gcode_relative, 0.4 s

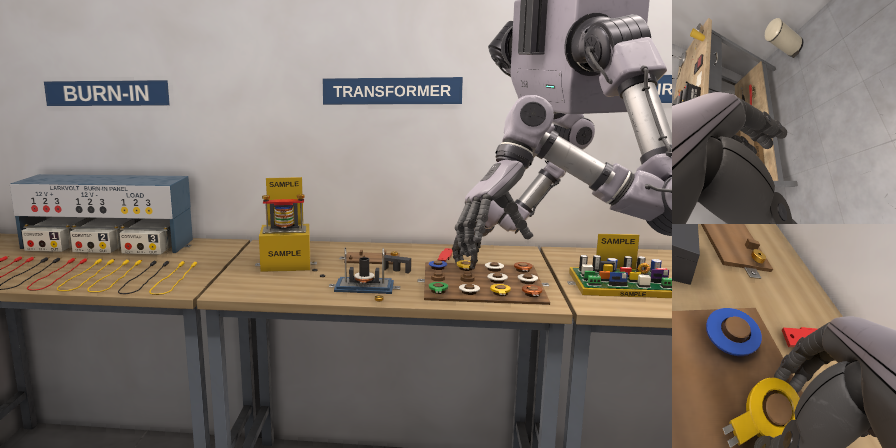R 61 -431 23, 0 0 -100, 26 -97 0, 50, tips 15 14 124, 23 79 126, 5 78 125, -11 40 65, -27 38 58. L 361 395 351, -16 28 -95, -99 -2 16, 96, tips 15 12 123, 26 -105 124, 5 -106 125, -16 -106 122, -40 -102 103. Base. Camera 866 1434 686, -20 -95 -26, -98 21 -2

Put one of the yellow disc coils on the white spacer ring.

T1 G91 G1 X-0.4 Y-0.1 Z11.6 A0.0 B0.0 C0.0 S33.7
T1 M100 (thumb) 0.1 3.3 -0.1
T1 M100 (index) -1.0 -4.0 -0.4
T1 M100 (middle) 0.0 -3.9 -0.6
T1 M100 (ring) 0.0 0.0 -2.5
T1 M100 (little) -0.1 0.0 -2.2
